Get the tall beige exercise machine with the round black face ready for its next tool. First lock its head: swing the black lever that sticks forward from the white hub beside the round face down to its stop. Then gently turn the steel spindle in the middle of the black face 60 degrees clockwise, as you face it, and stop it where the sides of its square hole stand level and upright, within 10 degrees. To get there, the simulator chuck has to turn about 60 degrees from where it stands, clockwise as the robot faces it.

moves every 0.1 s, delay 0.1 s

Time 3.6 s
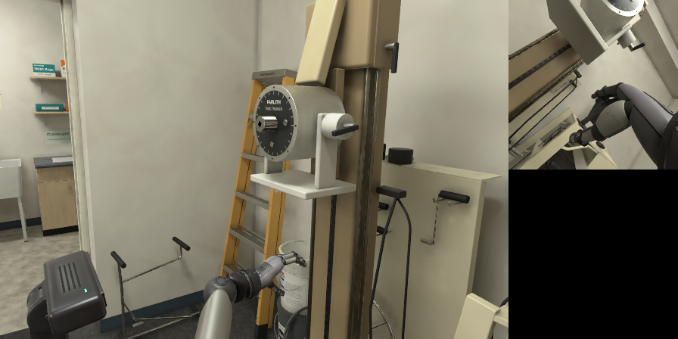C511 R523606456568558545548418532072t512497604i517582605m503582605r490582602e476621357

R499471501e499474500
R499468501e498473501
R499469500e498473500
R499472500e500474500
R500473501e500474499
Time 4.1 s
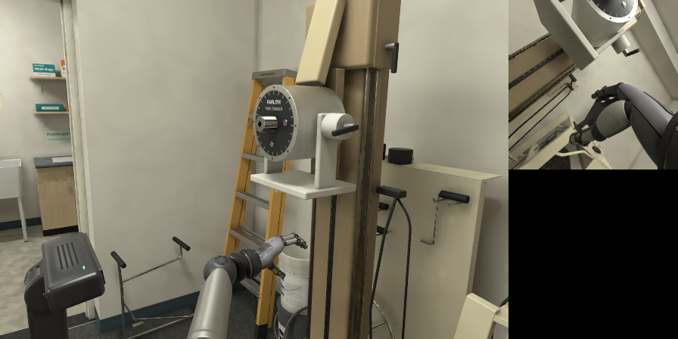C511 R523594456568558545548418532072t512497604i517582605m503582605r490582602e476609357

R500474501e500474500
R499473501e500474500
R499473501e500474499
R499474501e500474499
R499474501e500474499
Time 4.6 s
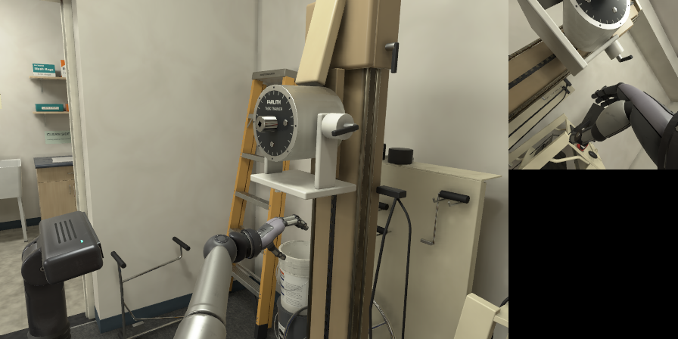C511 R523582456568558545548418532072t512497604i517582605m503582605r490582602e476598357

R499475501e500474499
R499473501e500474499
R499473500e500474499
R499472500e500474499
R499473501e500474499
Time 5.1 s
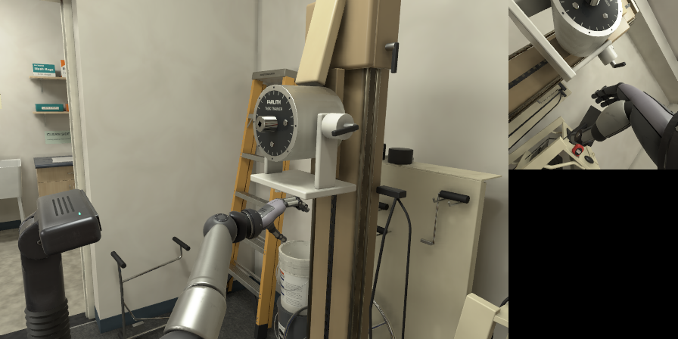C511 R523571456568558545548418532072t512497604i517582605m503582605r490582602e476587357

R499474501e500474499
R499473501e500474500
R499474501e500474499
R499472501e500474499
R499474501e500474499
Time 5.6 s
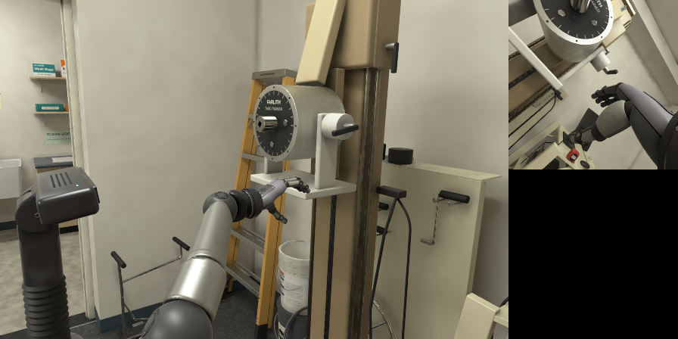C511 R523559456568558545548418532072t512497604i517582605m503582605r490582602e476575357

R499473501e500474499
R499474501e500474499
R499473501e500474499
R498473501e500474499
R499473501e500474499
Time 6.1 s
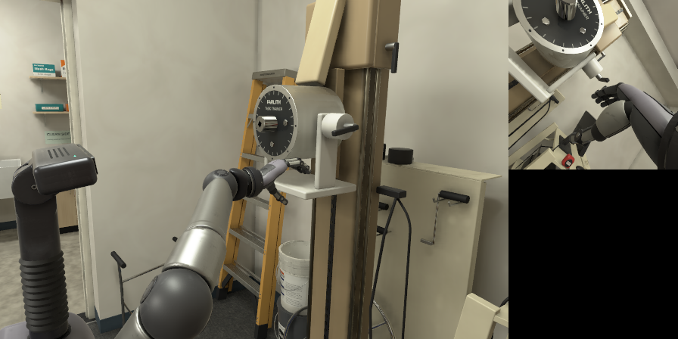C511 R523548456568558545548418532072t512497604i517582605m503582605r490582602e476564357

R499474501e500474499
R499473501e500474499
R499473501e500474499
R499473500e500474499
R499473501e500474499
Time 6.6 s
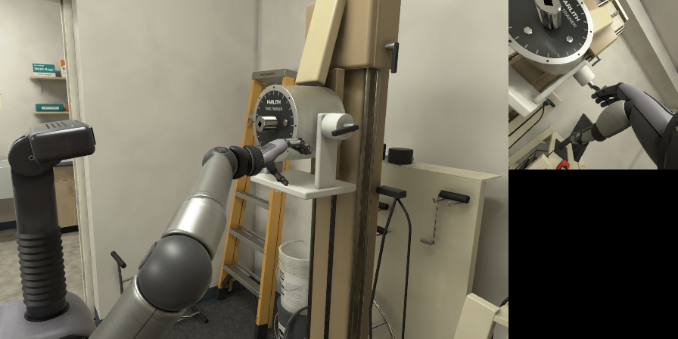C511 R523536456568558545548418532072t512497604i517582605m503582605r490582602e476552357

R499474501e500474499
R498473501e500474499
R498474501e500474499
R499476501e500474498
R499480501e501475497
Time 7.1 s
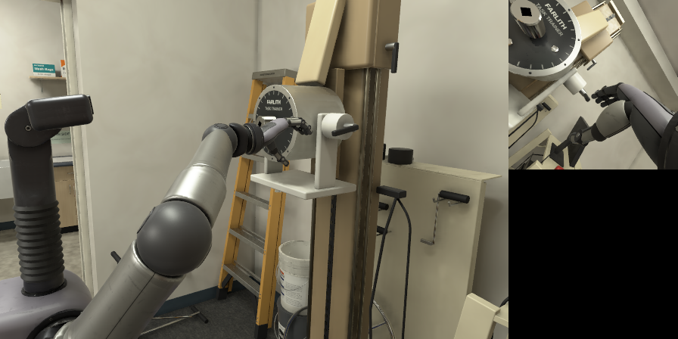C511 R523525456568558545548418532072t512497604i517582605m503582605r490582602e476541357

R499484501e501481498
R499488501e501487498
hold
hold
hold
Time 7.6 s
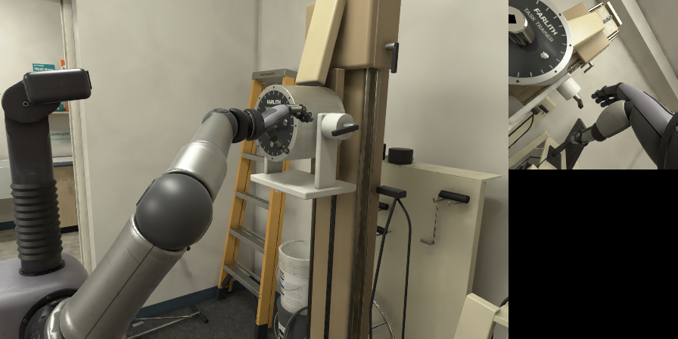C511 R523520456568558545548418532072t512497604i517582605m503582605r490582602e476535357

R500498501
R509498505
R520498510
R533499516
R540501519
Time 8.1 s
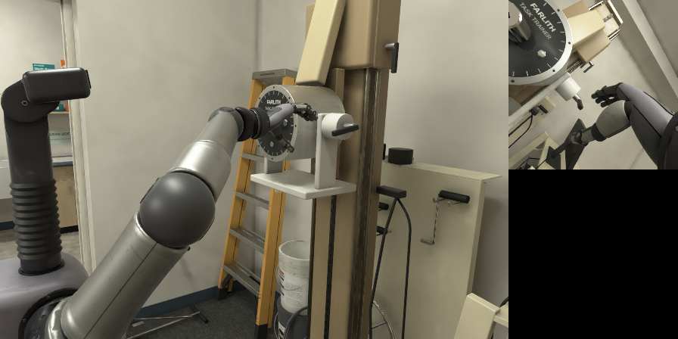C511 R529519459568558545548418532072t512497604i517582605m503582605r490582602e478536360

R538505518501501499500
R531509515
R521512511
R513513507
R507514504500500499500
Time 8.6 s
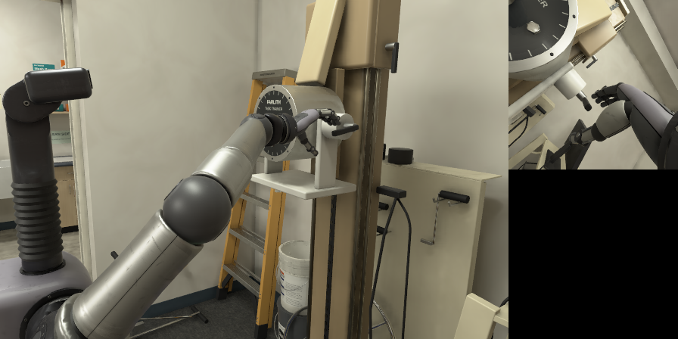C511 R542523465569557544548418531072t512497604i517582605m503582605r490582602e481539368

R503515503501500498500
R502516503501500497500
R504519504502500497500
R507521505502500497500
R509522507502500497500i500497500m500497500
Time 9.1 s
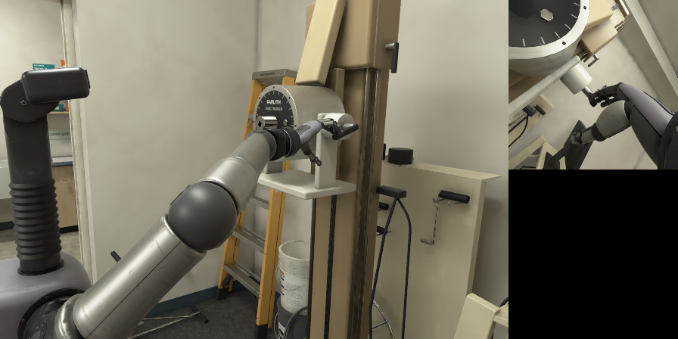C511 R544530466572553546544415528074t512497604i518583605m503584605r490582602e484541367

R511521508501500497500
R513520509501500498500m500496500
R514518510502500498500m500496501
R515516511502500498500
R516514511502500497500i500501500
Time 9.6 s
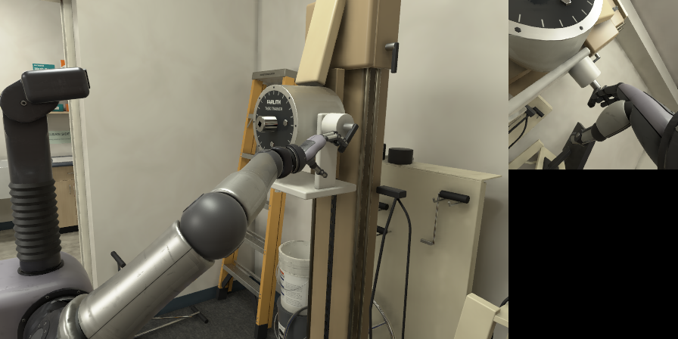C511 R549537469574547548540412526072t512497604i518581605m503582605r490582602e488545370

R516512511e509513511
R515510510501500498500m500498501
R514507510501500498500
R514505510
R513503509m500499501
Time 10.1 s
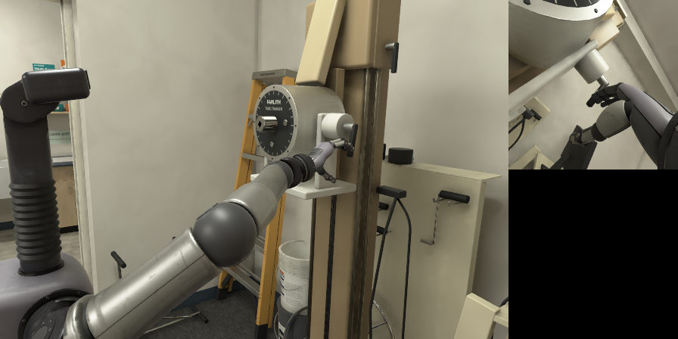C511 R554540473576543549536410524071t512497604i518581605m503580605r490582602e490549374

R513502509m500500501
R514503510m500502500
R514505510m500505500
Ri501506500m501507500
Ri501507500m501508500
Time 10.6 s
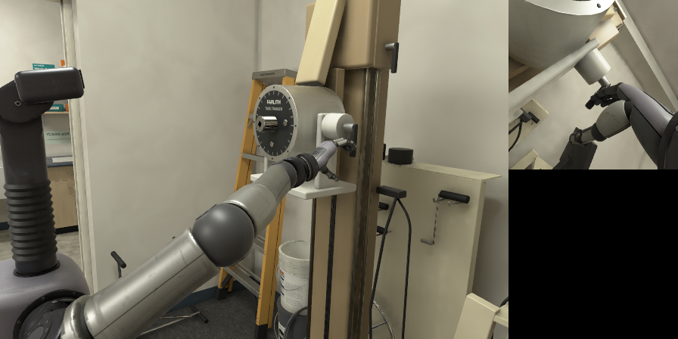C511 R556539474576541549535409523067t512497604i517576606m503576606r490582602e491551377

Ri502509499m501508500
Ri502510498m500509499
Ri502511498m500509500
R503505502497500501500i502512498m500510500
R488504494495500499500i503513498
R470500486492499495500m500509499
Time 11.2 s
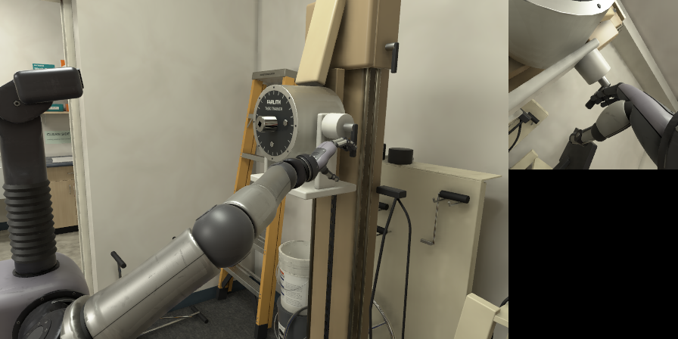C511 R555540474577541549534409523071t512497604i517581606m504581605r490582602e491550375

R451493480489498491500i501502499e489482461
R439486479486497486500i499495501m500497500
R438483484485496484500i498494501m500494501
R443484493484496483500i499495501
R448484501483497483500
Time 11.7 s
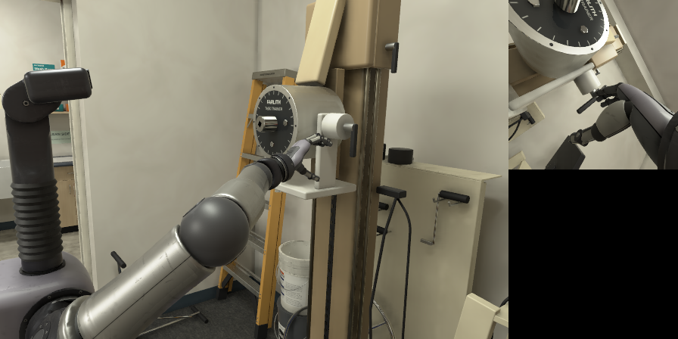C511 R535536466582536545517410540074t512497604i518583605m504584605r490582602e484542361

R451483509483497483500i500499500
R452482513484496483500
R453481518484496483500e476482507
R454481522484496483500e477483512
R456481529484496483500e482487519
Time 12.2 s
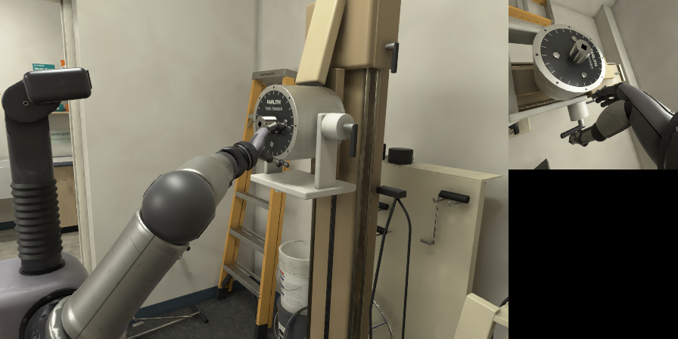C511 R515528470587524542492422561072t513497604i518582605m504582606r490582602e474533362

R457481535484496483500e482488525
R458482542484497483500e485492533
R459483549485497484500e481493541
R465486549488497486500
R473489543491497489500
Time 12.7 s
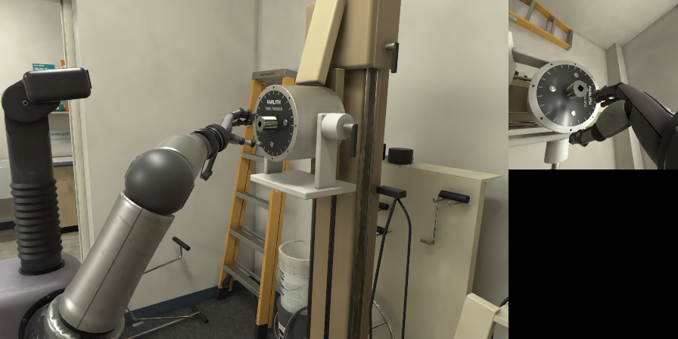C511 R497520486590511542471443577073t513497604i518582605m504582606r490582602e465529376

R482493530494498493500
R491496515
hold
hold
R500499500
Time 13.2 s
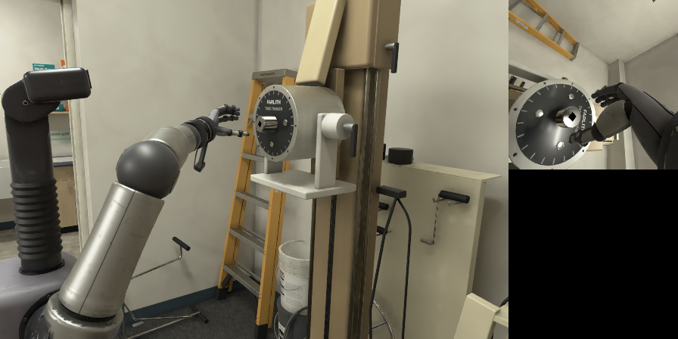C511 R491517496590507544465451580073t513497604i518582605m504582606r490582602e461528383

hold
hold
R510500507t500506500i500496500m500497499r500496500
R520499513i500495500m500496499r500495500
R530499518t500506500i500495500m500495500r500495500
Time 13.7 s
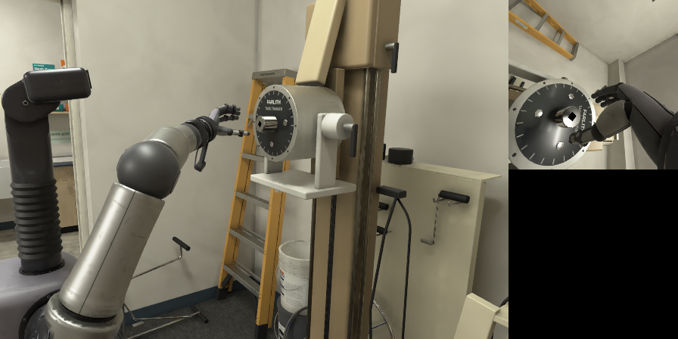C511 R492517497590507544465451580068t513500604i518579605m504580605r490580602e462529385

R532500520t500506500i500495500m500495500r500495500
R529500518t500506500i500495500m500495500r500495500e511515521
R523499515t500506500i500495500m500495500r500495500e509513519
R517499510t500505500i500495500m500495500r500495500e507510514
R511499507t500505500i500495500m499495500r500495500
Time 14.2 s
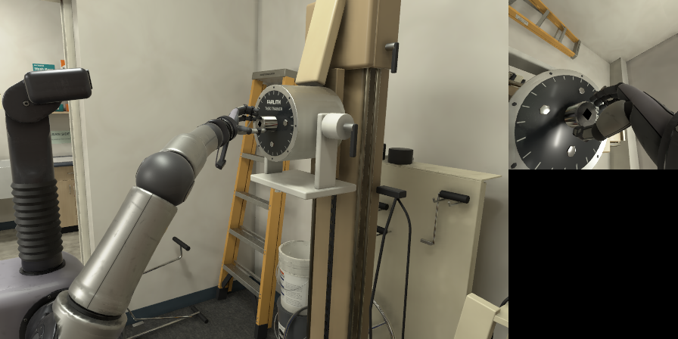C511 R505517505590507544465451580051t513508604i518572605m504573605r490572602e465535394

R506499504t500505500i500495500m499495500r500495500
R503499503i500495500m500495500r500495500
Rt500504500i500495500m500495500r500495500
Rt500503500i500495500m500495500r500495500
Rt500504500i500495500m500495500r500495500
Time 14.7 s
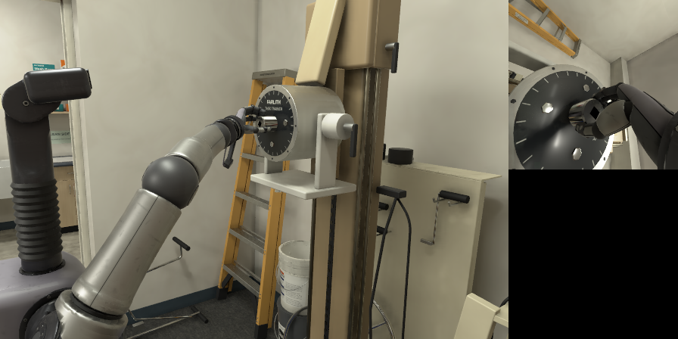C511 R507517507590507544465451580038t513514604i518564605m503565605r490565602e466536396

Ri500495500m500495500r500495500
Rt500504500i500495500m500495500r500495500
Rt500499500i500495500m500495500r500495500
Ri500500499m500495500r500495500
Rt500507499i500496499m500499500r500496500
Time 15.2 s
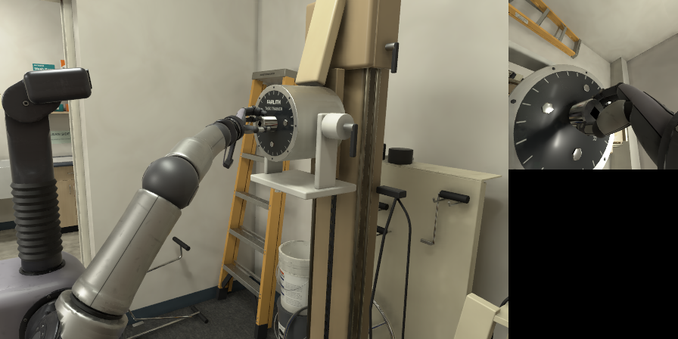C511 R507517507590507544465451580030t513516605i518559606m503559605r490557602e466536396

R500499499502500501500t502520495i499491497m500497498
R500499499505500503500t503530490i499485496m500494497
R499499499509500505500t503530490i499484495m500492497
R499499500512500507500i500483495r500499500
R499498500514500509500m501491497
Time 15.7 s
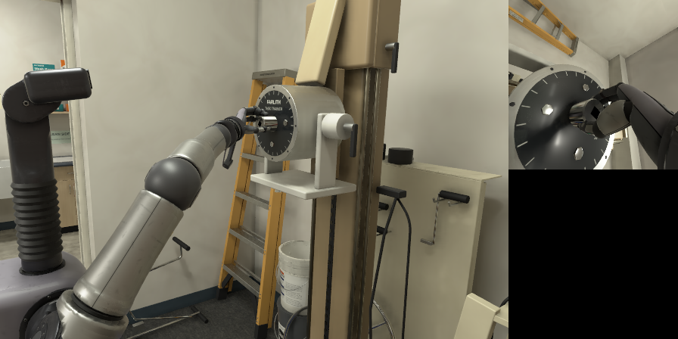C511 R508517507589508544467444576027t512519604i517558605m503559605r490554602e468537396

R499498500515501510500
R499498500516501510500
R499499500516501509500
R499499500516500509500
R499499500515500509500
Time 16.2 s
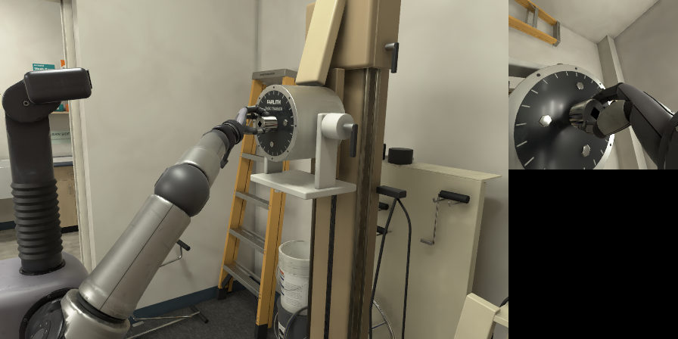C511 R507517507588510546477424561027t511518604i519557605m504559605r490553602e471540398

R499499500515500509500t507529489i498485495e507509507
R499498500515500509500
R499498500515500510500
R499499500515500510500
R499499500515500510500
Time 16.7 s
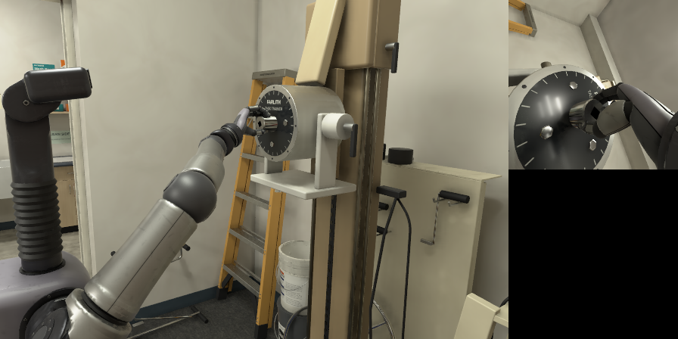C511 R508517507586513549489410542027t512518604i518557605m504559605r490553602e473544400

R498499500516501509500
R498499500516501509500
R498499500515500509500
R498498500515500509500
R499498500515500510500
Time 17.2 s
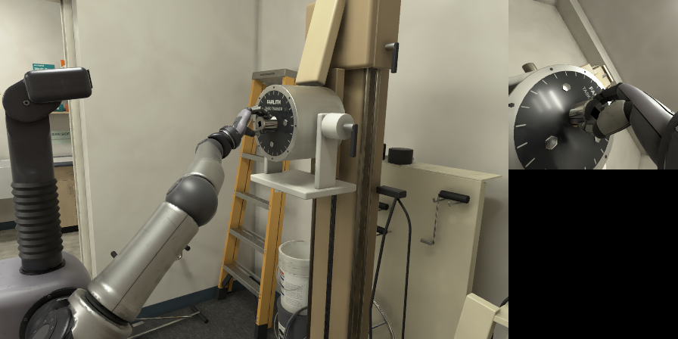C511 R508517507585513552502402521027t512519604i518557605m504559605r490553602e473546404

R498499500513500508500
R498499500510500506500
hold
Rt507529490
R498499501501500501500
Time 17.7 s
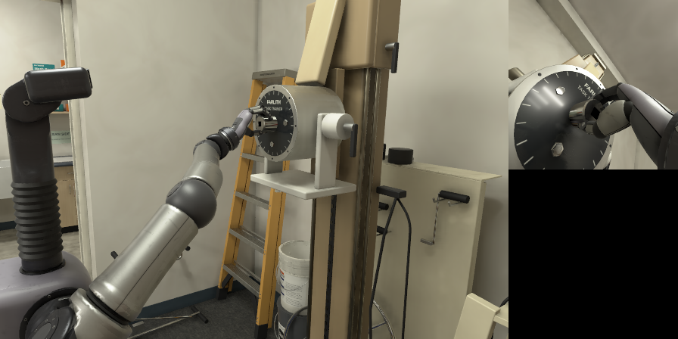C511 R508517507583513554512401506027t512518604i518557605m504559605r490553602e472548407

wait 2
R498499501
Rt504515496i500492498m500496498
R497499500t499500500i500499500m500499500
R494499499t500499500i500501500m500502500r500502500
R491499497t500498500i500503500m500503500r500503500
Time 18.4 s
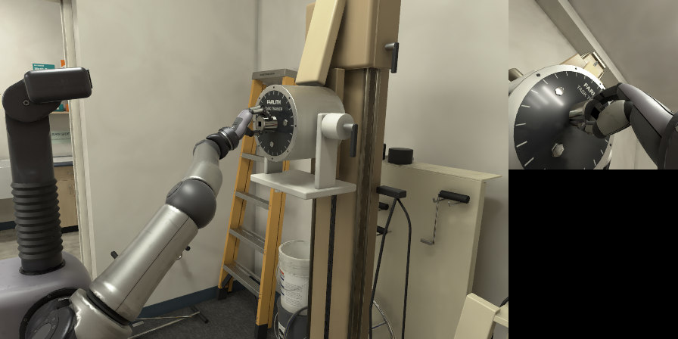C511 R508517506583513554513401505029t512516604i518558605m504559605r490553602e472548407

R484499491t501497500i500504500m500504500r500505500e503496492
R474499484t501492499i500508500m500508500r500511500
R464499478t501486499i500515500m500515500r500519500
R457499473t500481500i500522500m500521500r500524500
R455499472t500482500i500519500m500520500r500520500
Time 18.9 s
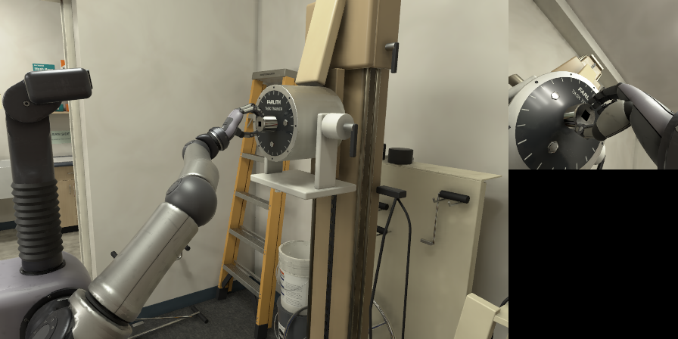C511 R498517501583513554513401505053t513506604i518571605m504572605r490569603e472544401

R458499474t500487499m500514500r500514499
R469500481i500506499r500508499e498491489
R482500490r500505500
Rr500503500
hold
